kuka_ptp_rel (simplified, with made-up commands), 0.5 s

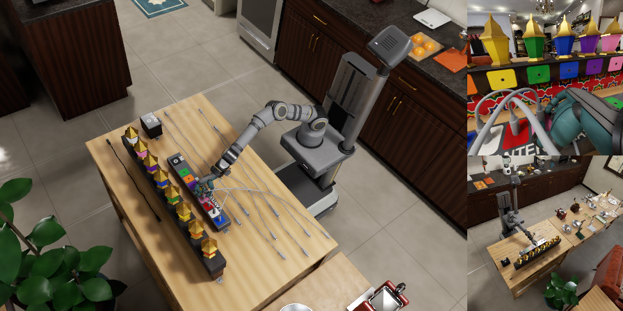R joints 23 59 42 62 -63 13 90, 761 49 50, 46 60 -65, 82 -58 4, 9, tips 14 24 90, 15 55 91, 6 36 61. Torso joints 415. Base. Camera 1178 745 1444, -38 -47 -80, -82 57 5

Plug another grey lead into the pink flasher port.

PTP_REL {A1 0.60, A2 -0.54, A3 2.39, A4 -0.85, A5 1.29, A6 2.35, A7 -2.35}
